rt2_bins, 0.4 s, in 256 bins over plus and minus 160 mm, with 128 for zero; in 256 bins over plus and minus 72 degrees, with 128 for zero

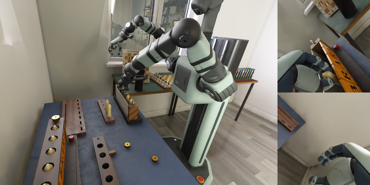R 474 -350 291, -1 0 -100, 100 1 -1, 33, tips 13 16 105, 20 62 106, 6 62 105, -8 33 56. L 432 -71 110, -5 -3 -100, -24 97 -2, 10, tips 12 -28 104, 20 -51 106, 4 -51 105, -8 -36 47. Base. Camera 562 669 463, -25 -88 -41, -97 23 10

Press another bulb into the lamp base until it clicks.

0 128 128 128 128 128 128 150 128 128 128 128 128 128 128 128 128 128 128 128 128 128 128 128 128 128 217 126 142 132 130 120 131 128 121 131 128 128 128 128 128 128
